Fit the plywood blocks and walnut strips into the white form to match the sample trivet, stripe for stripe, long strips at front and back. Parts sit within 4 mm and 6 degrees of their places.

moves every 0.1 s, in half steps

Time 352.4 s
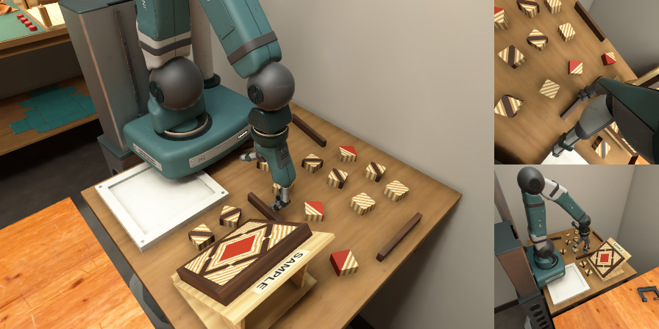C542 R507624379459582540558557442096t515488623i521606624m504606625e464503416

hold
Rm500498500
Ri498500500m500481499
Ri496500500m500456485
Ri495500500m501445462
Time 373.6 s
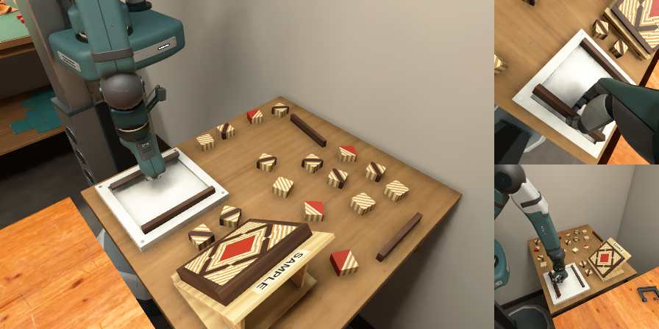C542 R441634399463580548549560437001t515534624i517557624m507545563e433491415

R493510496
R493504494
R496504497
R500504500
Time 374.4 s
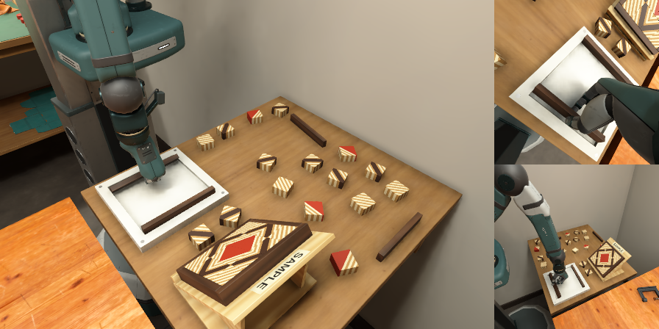C542 R440636399462580546551560438003t516533624i517558625m507545563e433492414

R497496504t500496500i500504500
R495494505t500495500i499505500
R494492507t500497500
R494492509t500497500i499504500m500499505
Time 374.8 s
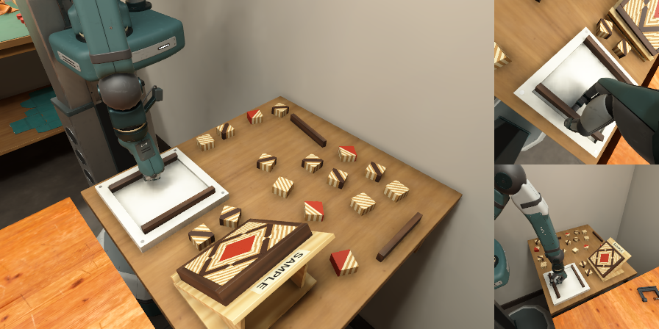C542 R439635400461580546551560439009t516529624i516563625m507545563e432491415

R492496511i499503500m500499506
R490498510i499503501m500499508
R490500510t499499501m500500504
R494500507
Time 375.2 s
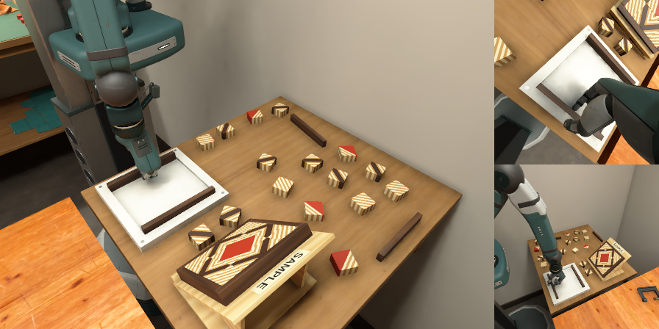C542 R437634402461580546551560439013t515527624i515567626m507543570e431490415

R497500504m500500502
hold
Rm500500502
Ri500500499m500500502
R502498498
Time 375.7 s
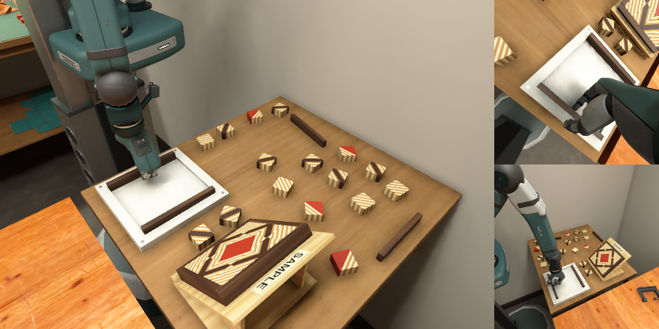C542 R437634402461580546551560439013t515527625i515567625m507543573e431490416

R506498493i500499499
R507486493500498500500
R509468498i500500501
R528456512498486500500t500499500i500501501
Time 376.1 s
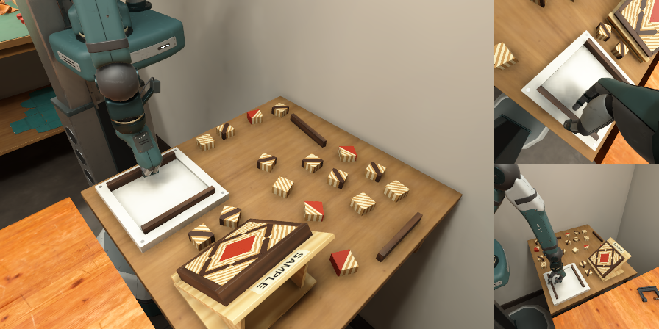C542 R439630401461580545552560440013t515527625i515567625m507543573e431488418

R562458527496468499500m499501501
R591466541496452499500
R606476549496446497500
R612484552495444497500
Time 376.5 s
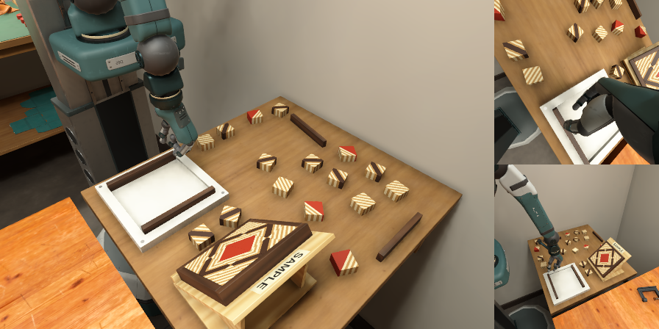C542 R458623409449582527571557460014t515526625i515568626m506544574e439483430

R613490554495444497500
R615494555495446497500
R615496555495448495500
R613498554495452495500
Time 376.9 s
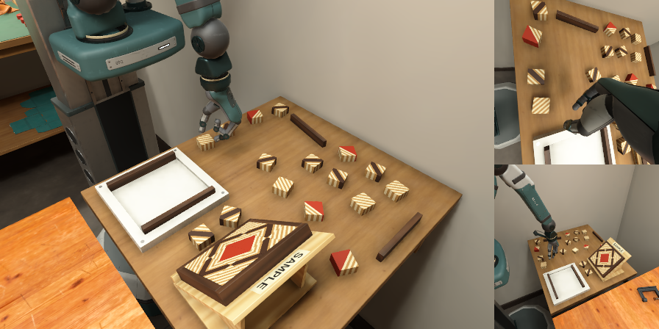C542 R481622419446584503583554488014t515526625i515568626m506544574e450483440

R613500554495454495500
R613502554497458495500
R613504554497460495500
R613506554495462493500
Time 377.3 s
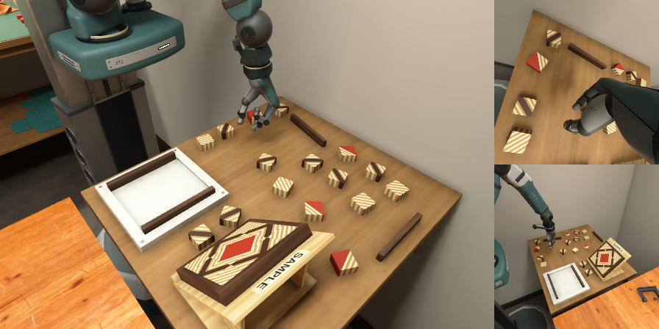C542 R502622428449585487585552510014t515526625i515568626m506544574e461487447

R614506552495464493500
R612508552495468493500
R612512552497468493500
R604514550497472493500
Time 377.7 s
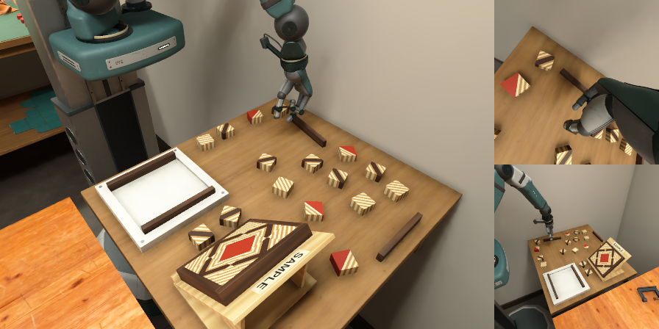C542 R528624440459587471581549532014t515526625i515568626m506544574e471495454

R595516544497476493500
R578518537497480493500
R558518526499484496500
R535512518498492498500
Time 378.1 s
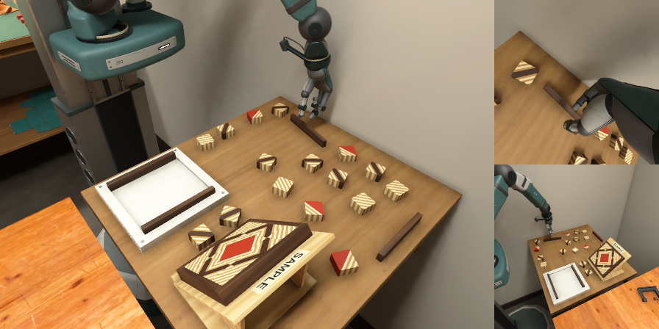C542 R542627446466587465578547541014t515526625i515568626m506544574e479503458

R517506508
hold
hold
hold
R498516502
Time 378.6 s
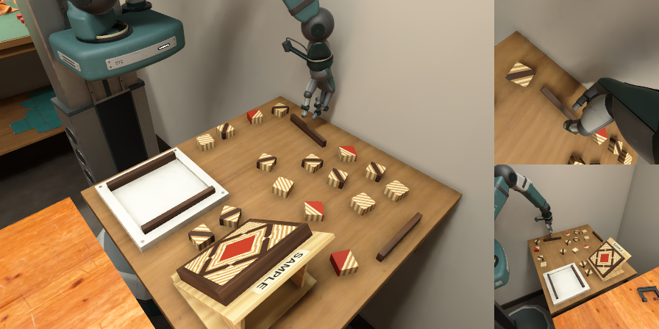C542 R545628447467587465578547542014t515526625i515568626m506544574e480505459

R498532502
R500538500
R500534498
R498530500
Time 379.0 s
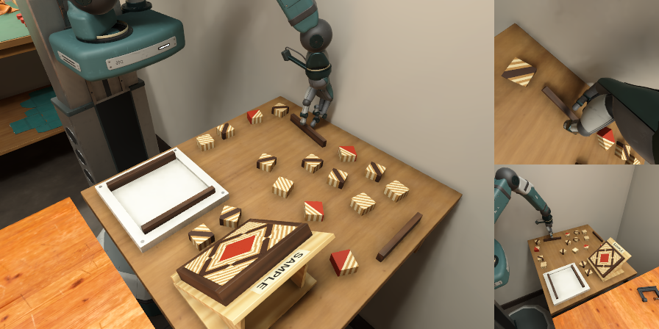C542 R544635447466587465578547542014t515526625i515568626m506544574e483509458

R500522500
R500516500
R500510500
R498506500500498500500
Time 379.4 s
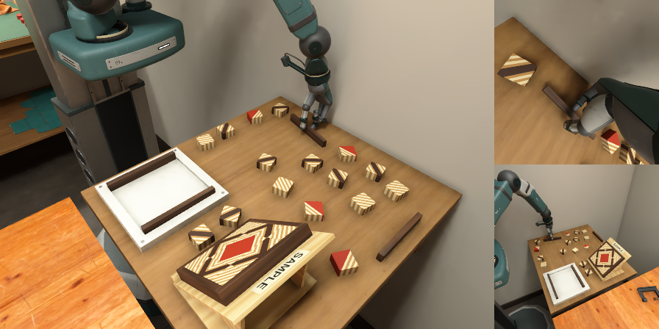C542 R545638447467588465578546542013t515526625i516565625m506544574e484511458

hold
Ri499503500
Rt500507499i500497500
hold
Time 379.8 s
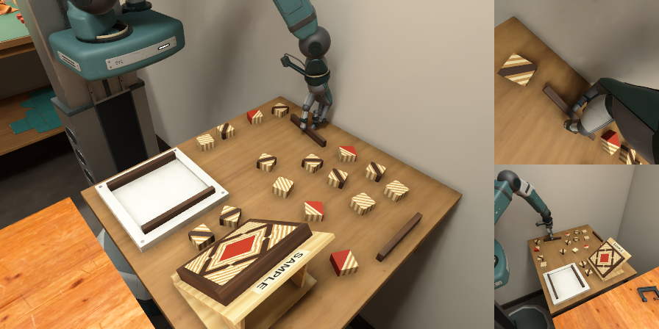C542 R545638447467587464578546542010t515529624i515564625m506544574e484511458

Rt500506500
Rt500504500i500497500
Rt500504500
Rt500501500i500501501
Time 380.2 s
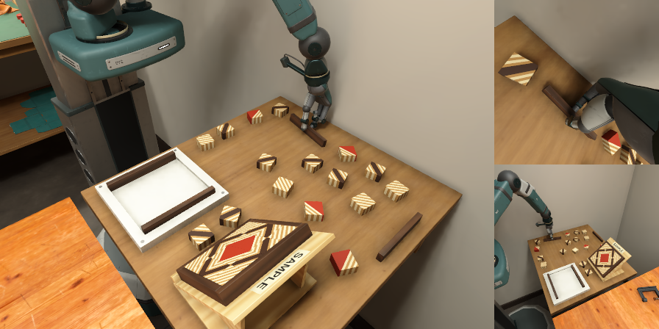C542 R544638447467587464578547542004t515533625i516561625m506544574e484512458

Rt500504499i500498500m500500499
Rt501507498i501494498m500500497
Rt501510497i501491497
Rm500500497
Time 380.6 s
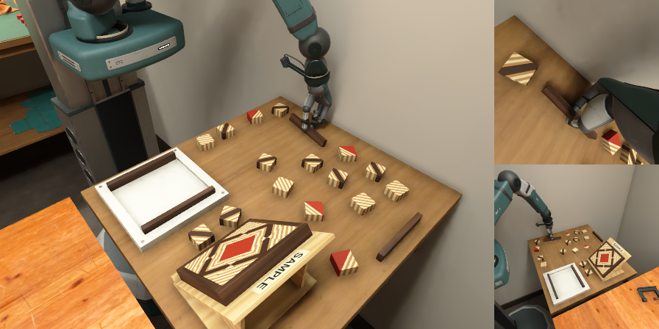C542 R544639447467587464578547542001t515536624i516559625m506544572e484512458

Rt501509497i501491497m500500497
Rm500500497
Rm500500497
R500496500m500500497
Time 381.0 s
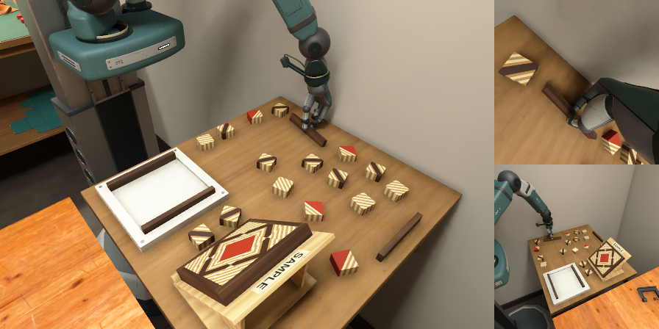C542 R544638447467587464578547542000t515536624i516559625m506544568e484512458

R498478500
R491458494m500500497
R466448479498494502500
R437450460495488503500m500500497
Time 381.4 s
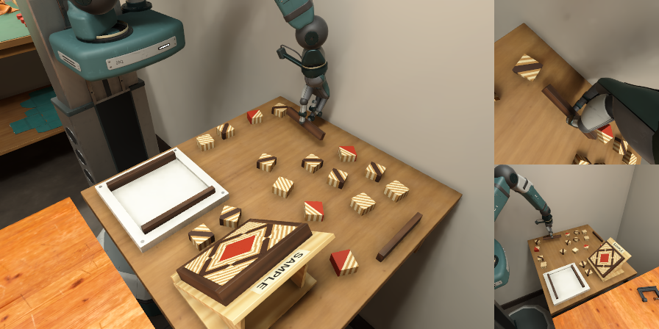C542 R542631445467587463577547543000t515537624i516559625m506544565e481506458

R415458446495486505500
R403468437495486505500
R399476434495486505500
R397482434494486507500
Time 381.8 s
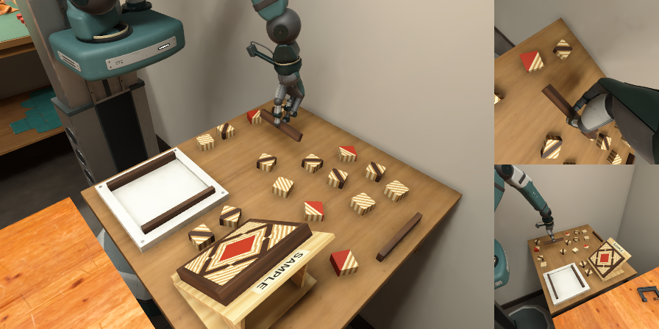C542 R520624431470584456570551550000t515537624i516559625m506544564e470494453

R398486432496488507500
R398490430496490507500
R396492429496492507500
R396494429496494507500
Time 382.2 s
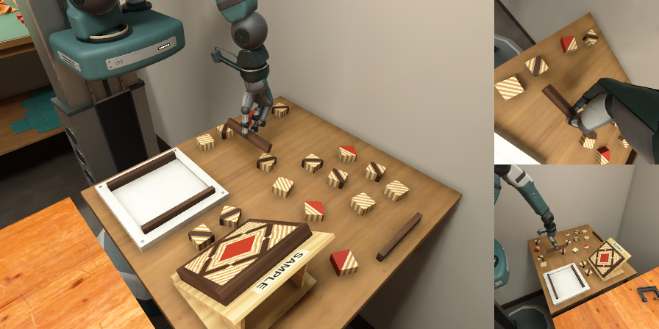C542 R499621417469582451564556553000t515537624i516559625m506544564e459487446

R396496429499494506500
R396498429499496506500
R396498429499498506500
R395500427499500506500
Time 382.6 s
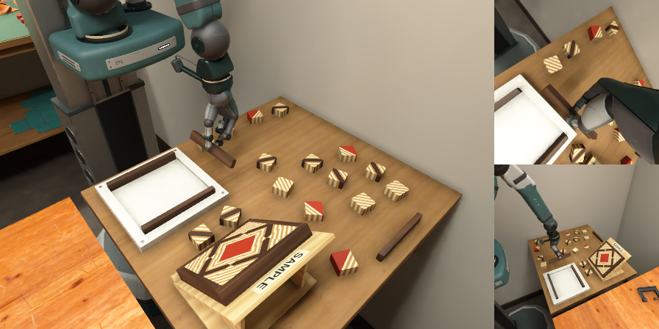C542 R477621403467580449560559554000t515537624i516559625m506544564e450484439

R395502427501500506500
R396504429501502506500
R396506429501504506500
R396510429
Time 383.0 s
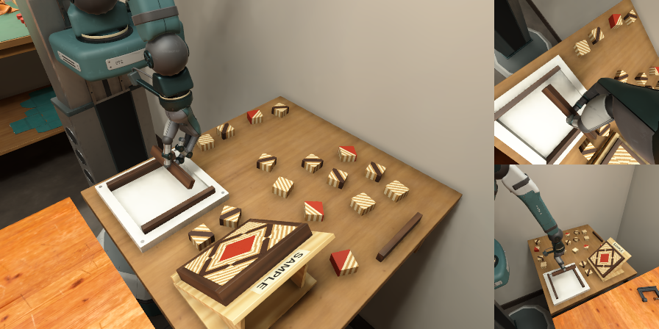C542 R456622389463578450559561553000t515537624i516559625m506544564e440483430

R403512435501502504500
R416514444501502504500
R434514456
R452512468
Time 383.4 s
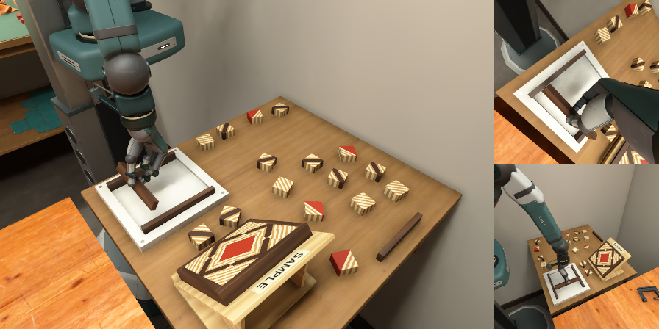C542 R441624379461578451558562553000t515537624i516559625m506544564e432486422

R473508480
hold
hold
Rt500507498m500501499
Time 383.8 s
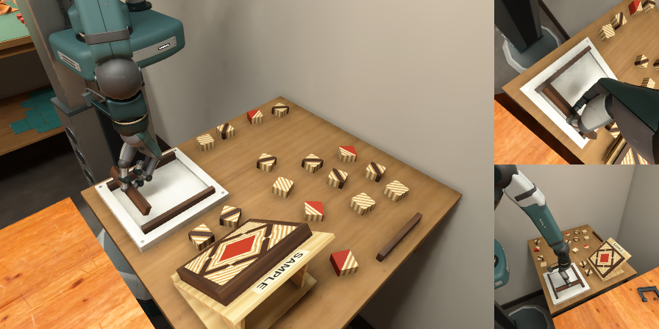C542 R438625377460578451557563553000t515537624i516559625m506544564e431486420

R498502500500502500500
R496514499498502500500
R492524498496502499500
R494524499496502499500
